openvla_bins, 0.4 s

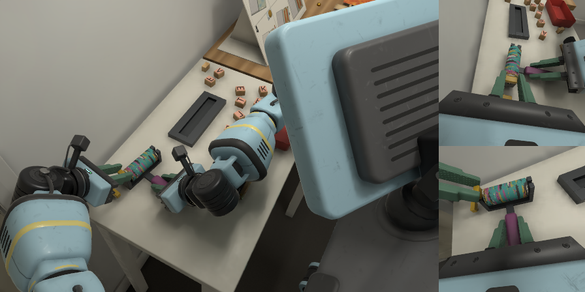R -140 90 792, -64 0 77, 61 -61 51, 26. L -224 61 749, 43 -9 90, 80 51 -33, 25. Base. Camera 705, 5 -61 -79

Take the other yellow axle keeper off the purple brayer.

128 128 128 128 128 128 0 128 121 120 128 128 128 1 128 128 128
